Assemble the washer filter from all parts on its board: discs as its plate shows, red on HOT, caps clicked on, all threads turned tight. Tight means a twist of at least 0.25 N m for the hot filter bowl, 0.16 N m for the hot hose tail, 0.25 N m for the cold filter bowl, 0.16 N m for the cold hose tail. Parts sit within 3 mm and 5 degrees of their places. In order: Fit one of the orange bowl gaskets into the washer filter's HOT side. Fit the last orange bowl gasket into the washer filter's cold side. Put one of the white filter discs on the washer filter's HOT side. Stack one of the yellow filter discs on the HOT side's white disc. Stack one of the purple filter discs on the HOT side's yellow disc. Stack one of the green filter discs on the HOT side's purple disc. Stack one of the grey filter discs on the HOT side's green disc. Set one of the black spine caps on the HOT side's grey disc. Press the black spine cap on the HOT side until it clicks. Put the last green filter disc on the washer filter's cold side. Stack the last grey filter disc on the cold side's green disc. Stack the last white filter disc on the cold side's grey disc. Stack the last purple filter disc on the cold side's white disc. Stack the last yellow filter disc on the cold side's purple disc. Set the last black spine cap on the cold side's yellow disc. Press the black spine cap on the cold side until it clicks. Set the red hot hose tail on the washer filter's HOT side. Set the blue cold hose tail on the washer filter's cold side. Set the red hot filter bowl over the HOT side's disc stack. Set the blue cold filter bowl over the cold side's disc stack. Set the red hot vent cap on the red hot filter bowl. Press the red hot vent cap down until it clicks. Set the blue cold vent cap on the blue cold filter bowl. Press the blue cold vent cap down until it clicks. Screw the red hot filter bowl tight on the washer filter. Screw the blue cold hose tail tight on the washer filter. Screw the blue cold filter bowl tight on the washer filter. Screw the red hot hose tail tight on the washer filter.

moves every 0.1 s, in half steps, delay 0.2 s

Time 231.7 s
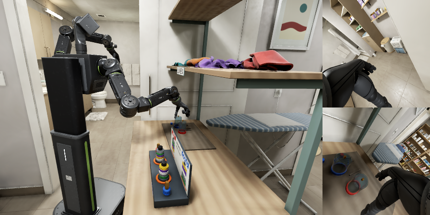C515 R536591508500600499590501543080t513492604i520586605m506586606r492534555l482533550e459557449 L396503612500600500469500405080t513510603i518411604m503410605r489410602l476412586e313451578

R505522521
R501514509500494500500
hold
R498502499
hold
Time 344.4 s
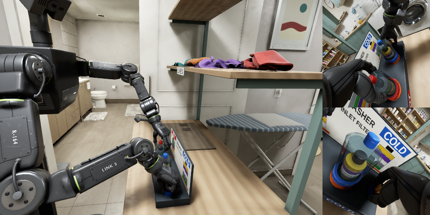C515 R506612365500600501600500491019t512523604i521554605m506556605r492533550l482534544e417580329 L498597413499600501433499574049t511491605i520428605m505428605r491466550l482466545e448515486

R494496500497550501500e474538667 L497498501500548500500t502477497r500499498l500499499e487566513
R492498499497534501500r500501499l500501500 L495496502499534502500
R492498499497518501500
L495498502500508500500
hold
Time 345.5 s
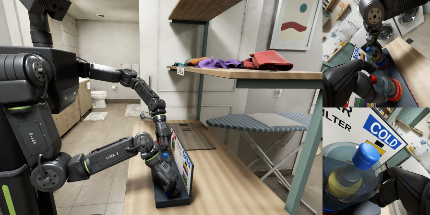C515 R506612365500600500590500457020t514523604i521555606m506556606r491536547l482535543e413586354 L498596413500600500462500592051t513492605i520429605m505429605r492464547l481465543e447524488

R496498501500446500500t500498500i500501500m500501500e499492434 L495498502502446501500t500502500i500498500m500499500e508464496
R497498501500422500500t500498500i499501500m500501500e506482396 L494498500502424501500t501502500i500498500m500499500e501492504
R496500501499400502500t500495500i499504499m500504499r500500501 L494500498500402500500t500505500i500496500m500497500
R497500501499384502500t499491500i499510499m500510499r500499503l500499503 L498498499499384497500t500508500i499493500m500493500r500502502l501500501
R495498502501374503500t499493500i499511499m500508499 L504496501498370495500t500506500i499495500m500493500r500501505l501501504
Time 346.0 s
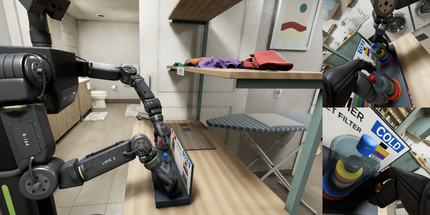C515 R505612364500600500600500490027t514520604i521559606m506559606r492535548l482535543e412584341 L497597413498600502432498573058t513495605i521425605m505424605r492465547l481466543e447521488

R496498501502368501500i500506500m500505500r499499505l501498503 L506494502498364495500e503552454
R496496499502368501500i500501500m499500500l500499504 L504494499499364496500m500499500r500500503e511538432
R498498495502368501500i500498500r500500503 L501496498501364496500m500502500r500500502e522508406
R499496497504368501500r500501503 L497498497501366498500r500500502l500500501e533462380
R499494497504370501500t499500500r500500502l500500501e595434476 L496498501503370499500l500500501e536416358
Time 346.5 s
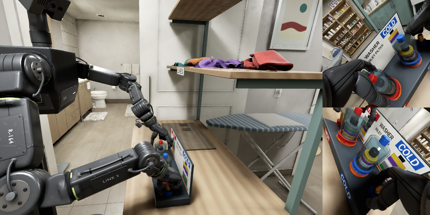C515 R505613365500600498571502571041t513513604i520567605m505566605r492534553l482533548e422572319 L498596413499600499400499492069t513501605i520420605m505419605r492466552l482467547e447530480

R498494499504402499500 L499494504503402499500r500500502l500500501e527414380
Rl501500501 L501492504503440497500r500500502l500500501
R496494499 Ll500500501
Ll500500501
Ll500500501
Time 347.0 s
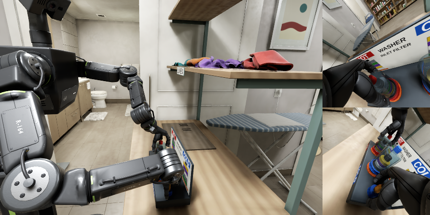C515 R505612364500600500519500598041t512513604i520566605m505566605r492534555l482533550e434564316 L498596413500600500423500436068t513501605i520420605m505420605r492466555l482467548e452519461

hold
R498500499t500505500i500495500m500495500e508492496 Lt500497500i500505500m500505500l501500501
R498500499500498500500t500511500i500489500m500489500e509488493 Lt500491500i500510500m500511500
Rt500512500i500488500m500488500e510486491 Lt500490500i500511500m500512500
Rt500510500i500492500m500493500 Lt500490500i500511500m500511500
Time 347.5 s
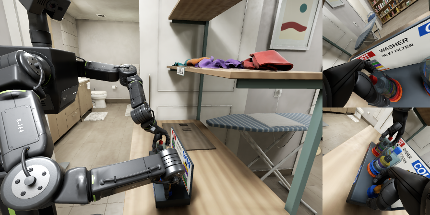C515 R505612364500600500518500598032t512517604i520562605m505562605r492534555l482533550e434563316 L498596413500600500423500436061t513498605i520424605m505425605r492466556l482467550e452518460

R497498501500514500500t501504499i499498499m500498499e498492489 L497498503500514500500t500501500i501500500m500501500e499506515
R497498501500544500500t501512496i499496498m500494497r500500498l500500498 L495500502500544500500t500493500i500503500m500504499r500500499l500500499e496520547
R497498501500580500500t502521492i498491497m500490495 L496500501500580500500t500482499i499507500m500508498r500500497l500500498
R497498501500610500500r500500497 L497498501500612500500t500476497i499511499m500511497
R497496503501628498500t502521493i499488497m500488496l501500498e434534496 L497498503500630500500i499511499m500512498l500500498e486494601
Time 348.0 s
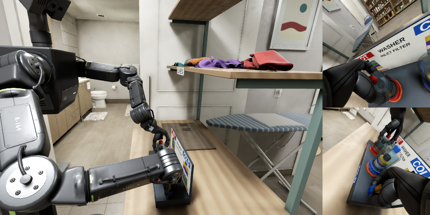C515 R505613364500600500535501594020t512523604i520556605m505557605r492534554l482533549e432561312 L498596413500600500413500451051t514493605i520429606m505429605r492466555l482467549e452520466

R497496503501636498500r500500498 L495498502500640500500t500476496i499513498m500513497r500500498l501500498
R497496503501640498500t503520493r500500498l501500498 L495498502498644499500r500500498e479496590
R497496501501640498500t504520493m500487495r500500498l500500498 L495500502498642499500m500514497r500500498l500500498e483494568
R498496499499632497500 L495500502498632499500t500477496i499513499r500500498l500500498e491484537
R496496499499608497500t505520493i497490497r500500498l500500498e479562605 L497498503496608499500
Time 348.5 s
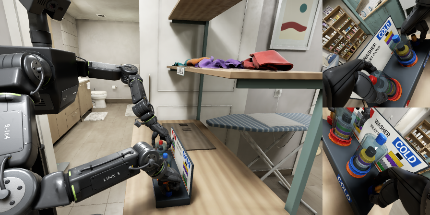C515 R505613365499600500595501531019t511524604i521555605m505557605r492533551l483533546e420571317 L498597413499600501408498540050t513491605i520429605m505429605r492466551l483467546e449518484

R496496499499586497500e486546601 L499496504497584497500t501479496i499514499r500500498l500499498e500486500
R497494501499568497500e488540608 L499496502497566497500e495520507
R497494501498562499500r500501499l500501499e477548659 L499498502499560497500
R495496502497552501500e477540665 L497498503498550499500t501477497r500499499l500499499
L497496503497534501500e492550506
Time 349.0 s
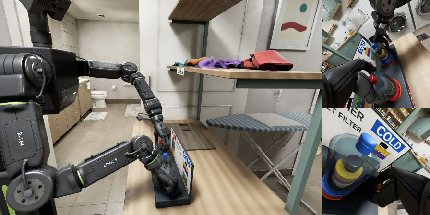C515 R506612364501600501596500470020t513523604i520555605m506556605r492533549l482533544e415583338 L498597413500600501448499586050t513492604i520430605m505430605r492466549l482466544e448518486

hold
Rt503522492m499489495r499501499l500501499
Lt500477496r499499499
hold
Rt502517494i499491497m499491496 Lt500481497i499510499m500511498r500499499
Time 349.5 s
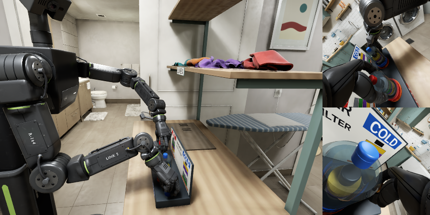C515 R505613364500600500590500456020t513523604i520556605m506556605r491535548l482535543e413586353 L498597413500600500462500592050t514492605i520430605m505430605r492465548l482465543e447523487

R495496502500498500500t501506499i500496499m500496499 L495498502501498498500t500493500i500504500m500504500r501500500
R496496501500492500500t500499500i500501500m501500500 L495498502501492498500t500501500i500499500m500499500r501501501
R496496501500470500500t500498500m501501500 L497498503501470498500t500501500i500499500m500499500
R496498501500444500500t500498500i499501500m500501500e501492430 L495498502502444501500t500502500i500499500m500499500e505470498
R497498501500420500500t499498500i499502500m500502500e505480394 L493500502499422502500t500502500i500498500m500499500e497498508
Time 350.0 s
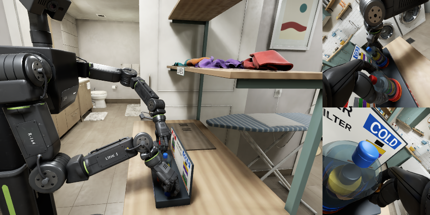C515 R505612364500600500592500460023t514522604i520558606m506558606r491535548l482535543e412586352 L498597413500600500457500590053t513494605i521428605m505427605r492466548l482465543e447522487

R497500501499400502500t499495500i500504500m500504499r500500501l500499501 L494500500499400502500t500505500i499496500m500496500l500500501
R497498501499384502500t499492500i500508499m500508499r500500503l500500502 L500498500498382499500t500507500i499493500m500493500r500501502l500501503
R497498503500374500500i500506500m499506500r500499503l500499503 L504496501499370496500i499493500m499494500r499501505
R498498499502368501500r500499506l501499505 L506494500500364494500t499503500i500496500m499497500l500502504e504552451
R497498497502368501500 L503494499500362494500i500499500m500500499l500500503e512538428
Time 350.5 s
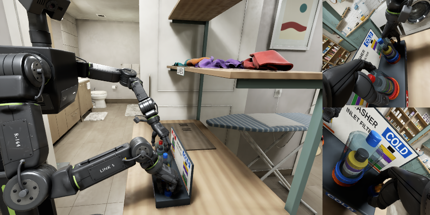C515 R505613365500600499597501526038t513515604i520565605m506565605r491535550l481534545e415580329 L497597414498600501411497545068t513500605i520420605m506420605r492467550l482466545e446526487

R498496495504368501500l500500502 L499496497499364496500i500501500m500501500r500500502e522508406
R499494497504368501500r500500502l500500501 L496498499501364498500m500501500l500500501e531462380
R500494500504374499500l500500501e593436481 L496498501503372499500i500501500r500500502l500500501e533418361
R500494500504406499500 L499494504503406499500e525420386
L501492504503444497500r500499501l501501502
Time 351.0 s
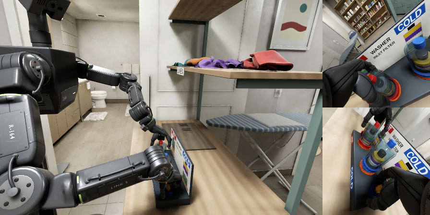C515 R505613365499600499540501592040t512513604i520566606m505566605r491534555l482533549e429566316 L498597413499600499410499456068t513501605i520420605m505420605r492467554l482467548e450525469

hold
hold
hold
hold
Rt500506501i500494500m500494500l500499501e506492496 Lt500496500i500505500m500506500
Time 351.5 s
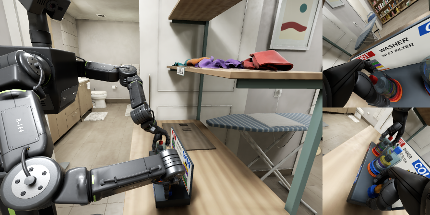C515 R505612365500600500518500598040t512513604i520566606m505566605r491534555l482533549e434563316 L498596414500600500423500436068t513501605i520420605m505420605r492466555l482468550e452519461

R498498499500498500500t500511501i500489500m500488500 Lt500490500i500511500m500511500
Rt500511500i500487500m500488500e508486490 Lt500489500i500512500m500512500
R497498501498504499500t500503499i500498499m500498499 L495498502500506500500t500490500i500510500m500510500
R497498501500530500500t501509498i500496499m500496498r500500499l501501499 L496500501499530502500t500499500i500501500m500501500e498508529
R497498501500560500500t502517494i499493497m500492496r500500497l501500498 L496500501499560502500t500489500i499505500m500505499r500500498l500500498e495518557
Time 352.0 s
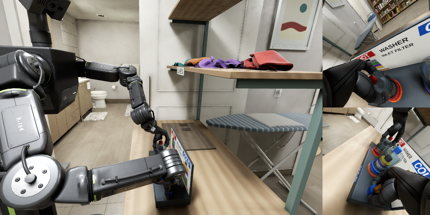C515 R505612364500600500517500599022t512521605i520556606m505557606r491534555l482532550e435561314 L498597413500600500423500436052t513494605i520429605m505429606r492466555l482468550e452519461

R496498501500590500500t502520494i499490498m500490497 L496500501500590500500t500479498i499510499m500509498
R495498502499610497500t501514496i499493498m500492497l501500498 L497498501498612499500t501476497i499512499m500512498r500500497l501500498
R497496503501622498500t501515496i499491498m500490497r500500498l501500498 L497500503498624499500t501476496i499514498m500513497l501500498e486494597
R497496503501626498500t502517494i498490497m499489496r500500498 L497498503498630499500r500500498
R497496503501628498500t503519494i498489497m499488496r500500498l500500498 L495498502498630499500r500500498l500500498e480498582
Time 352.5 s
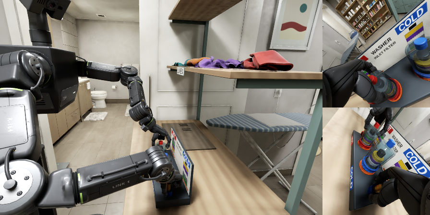C515 R505613364499600499568501573019t512524604i520555605m505557605r491534552l483533547e426563311 L498597413499600500401499488050t513492605i520429605m504430605r492466553l483467548e451519475

R497496501499628497500t504521492m499487495r500500498l500500498 L495498502498630499500i499513499r500500498l500500498e483494562
R498496499499616497500r500500498 L495498502498616499500e489488538
R496496499499602497500r500501498l500501498 L495498502498602499500t500478496i499514499m501514497r500500498l500500498
R496496499499590497500e487554604 L497498501499588497500e503484499
R497494501499576497500e491546605 L499498502497574497500
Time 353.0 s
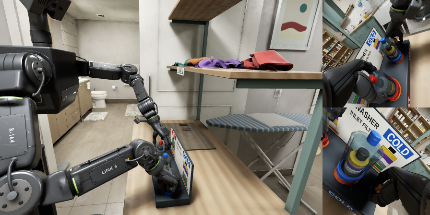C515 R505613365500600501600500495019t514524604i520555605m505556605r492534549l482533544e418576324 L498597413499600501430498571049t512490605i520428605m504428605r492466550l482467545e448517486

R499492502499562497500t500519493m500490496r500501498l500501499e477552657 L499498502497560497500r500499498l500499499
R497496501498550499500t499513496i499492497m500492497e475544665 L497498501498550499500
R496496501499534502500t499516495 L497498503498534499500
R494498500t501519494i499492497m500491497r500501499l500501499
R494496500t501521493i498490497m500490496 L495498502500508500500
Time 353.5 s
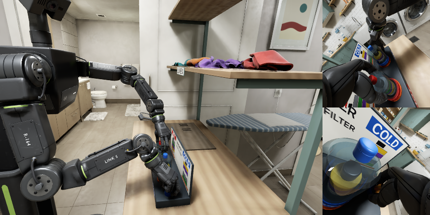C515 R506613365501600501591500459019t513523604i520555605m505556605r492535547l482534543e413585350 L498597413500600500459500591049t512492605i521429605m505429605r492466548l482466544e447521487

Ri498489497m500489496 Lr499499499l500499499
hold
R496496501i498488496
R496496501498498499500t500511497i499494498m500494498 L495498502500498500500t500488499i499507500m500507499
R496496501498496499500t501500500i500500499m500499500 L495498502500494500500t500501500i500501500m500501500r501501501l500501501
R496496501498482499500t500499500i500501500m500501500 L496498501500480500500i500499500m500499500
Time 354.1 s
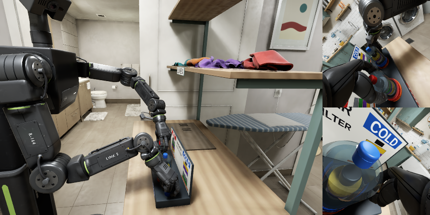C515 R505613365500600500590500456019t513524604i520555605m505557605r492536547l482535542e413586353 L498597413500600500462500593050t513492605i521429605m505429605r491465547l482465543e447522487

R496496501500458500500t500499500i500502500m500502500 L497498501502456501500t500502500i500499500m500499500e507464492
R497498501500438500500t499498499i500502500m500502499e502488422 L496498501502434501500t501502500i500498500m500499500e505474498
R497498501500420500500t499497500i500502500m500502500e508476391 L494500500500416500500t501503500i500498500m500498500e495512507
R498500499500402500500t499491500i500508500m500508500r500500502l500499503 L496500499498394499500t500508500i499492500m500492500r500500502l501500501
R497500501501386503500m500507500r500499503l500499502 L502498501499376497500m500492500r499499504l501501504
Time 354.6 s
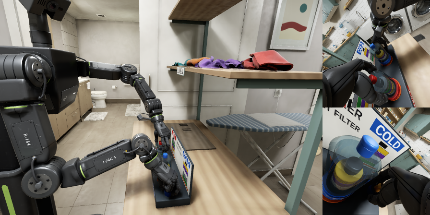C515 R505613364500600499598500482025t514521604i520559605m505560605r492536547l482535542e412584343 L498597413499600501437498577056t513495605i521426605m505425605r492466548l482466544e448518487

R496498501501376503500m500505500r500498506l501498505 L506494500498364495500t500505500i499496500m500493500r499500504e499562466
R496496499502372501500l500499502 L506494500499360496500m500499500e508546439
R497496497502372501500l501498503 L503494499499360496500m500502500r500500502e519520414
R497496497504372501500r500500502l501499502e572438445 L500496500501374496500i500501500r500500502l500500502e525492403
R499496497504374501500r500500502l501499502 L498496499501414496500e520478422
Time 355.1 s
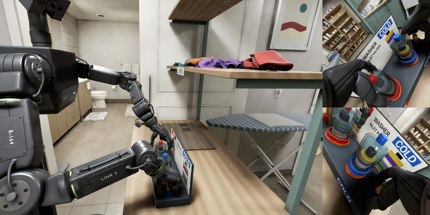C515 R505613365500600498580501560040t513513604i520566605m505566605r492534553l482533547e420573320 L498597413499600500400499500070t513502605i520420606m505418605r492466552l482467548e448529481

R498494499504386499500 L497496501t500499500r500500502
R499494502504422499500r500500502l500500501e558466499 Ll500500501
L497498503500494500500
R497496501 Lr500501501
Rl500501501
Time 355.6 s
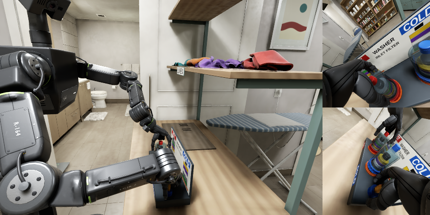C515 R505613365500600500526500597041t513513604i520566605m505566605r492534555l482532549e432565317 L499597413500600500407500463068t513501605i520421606m505420605r492466555l482468550e450526472

hold
Rt500502500i500498500m500498500 Lt500499500i500501500m500502500
Rt500507500i500493500m500493500 Lt500493500i500506500m500507500e502492494
R497498501500498500500t500512500i500488500m500488500e505494498 Lt500488500i500511500m500512500e505484491
Rt500511500i500488500m500488500e507490492 Lt500489500i500511500m500512500
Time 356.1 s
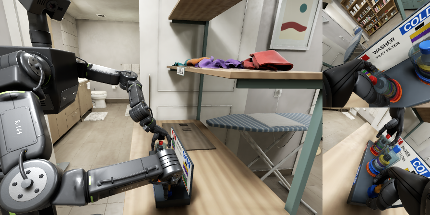C515 R505613364500600500524500597037t513515604i520564605m505564605r492534556l482533550e433565316 L499597413500600500407500462064t513499605i520422606m505422605r492467556l482468550e450526471

R498498499498502499500t500501500i499499500m500499500 L497498501500502500500t499500500i500499500m500501500e505480491
R497498501500526500500t500506498i499499499m500497498r500500499l500500499 L497498501500526500500t500492500i499499500m500501499r500500499e502478511
R497498501500556500500t501516495i499495498m500493496r500500497l500500498 L497498501500558500500t501483499i499504500m500505499r500500497l501500498
R497498501500588500500t502522493i499490497m500489495 L497498503500594500500t501476497i499510499m500510498
R497498503499610497500t501514496i499493498m500492497l501500498 L499498504500618500500
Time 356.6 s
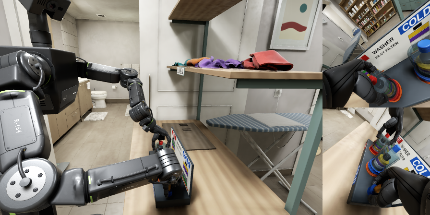C515 R505613364499600500534500594021t513523604i520556605m505557605r492534555l482533549e431564314 L498597413500600500404500473052t513493605i520428606m505429605r492467555l482468549e451522472

R499496504501608498500t501514496i499492498m500490497r500500498l501500498 L499498504500616500500t500475496i499512499m500513498r500500498l501500498
R499496502501592496500t502516495i499491498m499488496r500500498 L499496504499600497500r500500498e485494556
R500496500501562496500t503519493i499490497m499487495r500500498l500500498 L499496504499568497500r500500498l500500498
R498496499501536498500t504518494i498492498r500500498l500500498 Lr500500498l500500498
R498496499t505519493r500500498
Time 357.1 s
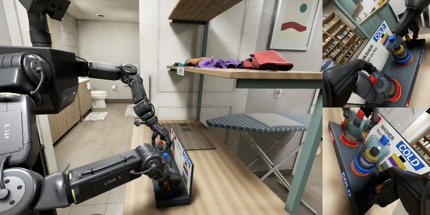C515 R505613365500600500584500554019t511524604i521554605m505557605r492534551l483533546e421569315 L498597413500600500409500541050t514492605i520430605m504430605r492467551l483467546e448518484

Rt506520493i498492497m499487495r500500498l500500498 Lt498475495r500500498l500499498
Ri498491497r500501498
R499496497498500499500l500501499
R498496499498508499500 L499498502500510500500r500499499l500499499
R498496499498528499500 L499498504500538500500e500498506
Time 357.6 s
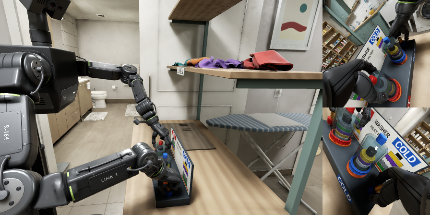C515 R505613365500600501587500549019t511524604i520554605m505557605r492534548l482533544e420570316 L498597413500600500412500547049t515492605i520429605m504429605r492467549l482467544e448518485

R498496499500548500500t507520493r499501499l500501499 L499498504500564500500e495500515
R498496499500562500500 L499498504500582500500e496494511
R499496497500568500500 L501498504500586500500t497476496m501513497r500499499l500499499e495516507
R499496497498560499500 L501496503499584497500
R499496497497540501500t509521492m499486494r500501499 L501496503499578497500
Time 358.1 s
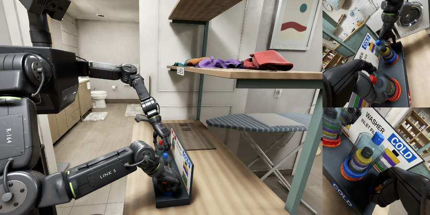C515 R505613365500600501598499522019t510524604i520554605m505557605r491535547l482535543e417575322 L498597413499600501436498577049t514491605i520429605m505429605r492466548l482466543e448518486

L499496502496564499500
Lr499499499
Rt510521492
L497496501498508499500t494476496
hold
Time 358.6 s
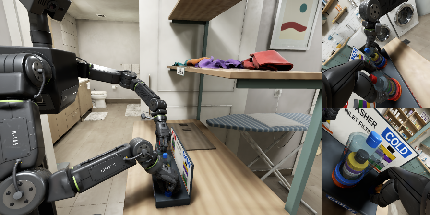C515 R505613365500600500600500505018t510524604i520553605m505558605r492536547l482535543e416578327 L498597413500600500469500595049t517491605i519429606m505429605r491464547l482465542e446526487

Lt492476496i500513499
Rt511521492m499485494
R498496495500504500500 L497496501500504500500
R498496495500514500500 L499498502501520498500t491476495
R498496495500526500500 L497496501501540498500
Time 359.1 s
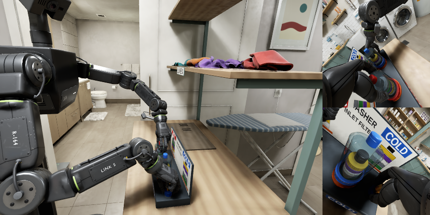C515 R505613365500600500600500505018t511524604i520553605m506558605r492536547l482535543e416578327 L498597413500600500470500595049t516491605i520429606m505429605r491464547l482465542e446527487

R497496497498526499500 L497496501500540500500
hold
Rt513521492 Lt488477495
hold
Lt485477495
